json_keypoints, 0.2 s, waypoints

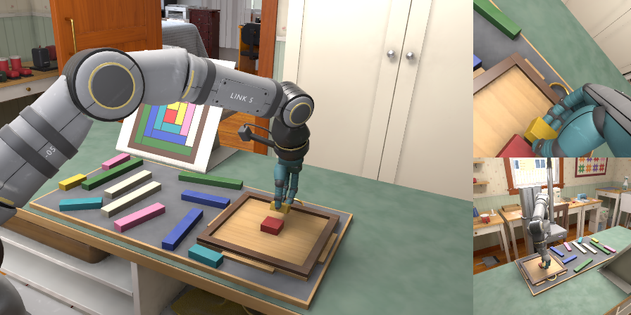R 529 -231 62, -32 0 -95, 95 0 -32, 20, tips 12 21 104, 17 52 105, 3 54 105. Base. Camera -163 -468 466, 82 40 -39, 45 -89 4
{"arm": {"points": [567.9, -231.5, 175.7, 510.4, -231.1, 68.5, 548.2, -231.1, 55.7], "thumb": [12.2, 20.7, 104.5], "index": [17.4, 52.5, 105.4], "middle": [3.4, 53.9, 105.2]}, "base": [0.0, 0.0, 0.000]}

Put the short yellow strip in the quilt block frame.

{"arm": {"points": [568.5, -234.2, 163.8, 519.0, -230.7, 53.9, 542.9, -231.2, 46.0], "thumb": [12.7, 28.4, 102.7], "index": [17.1, 47.0, 103.7], "middle": [3.5, 52.0, 104.7]}, "base": [0.1, 0.0, 0.000]}
